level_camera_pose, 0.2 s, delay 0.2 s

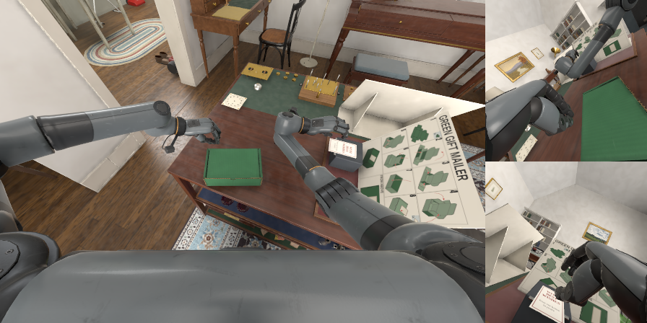R 381 524 467, 76 65 -1, 63 -74 -22, 33, tips 17 22 124, 26 72 124, 6 72 124, -15 72 121. L -109 531 428, 36 93 13, -87 38 -31, 0, tips 16 -40 123, 24 -51 125, 6 -50 124, -13 -51 121. Base. Head 0 58. Camera 1489, 0 85 53, 100 0 0
R595631367576565499563426478033t500500500i500500500m500500500r500500500 L473633357536593513413538469000t500500500i500500500m500500500r500500500 B500500500 E500500

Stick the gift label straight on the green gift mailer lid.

R595633367t500500499 L473634357t501496499i500502499m500501499
